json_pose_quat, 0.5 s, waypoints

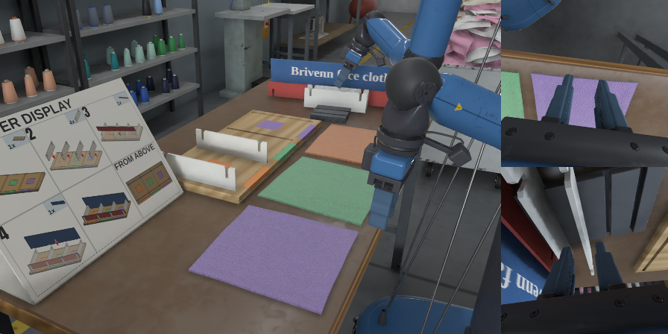R 176 -651 107, 37 -21 -90, 48 88 -1, 30. L 400 221 129, 6 -5 -100, 64 77 0, 30. Base. Camera 708 812 527, -13 -89 -44, -99 15 -1
{"right": {"position": [0.176, -0.651, 0.107], "rotation": [0.211, 0.242, 0.945, -0.057], "gripper": 0.030}, "left": {"position": [0.400, 0.221, 0.129], "rotation": [0.035, 0.339, 0.940, -0.014], "gripper": 0.030}, "base": [0.000, 0.000, 0.000]}

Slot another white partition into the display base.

{"right": {"position": [0.192, -0.660, 0.055]}, "left": {"position": [0.401, 0.221, 0.129], "rotation": [0.032, 0.336, 0.941, -0.014]}}
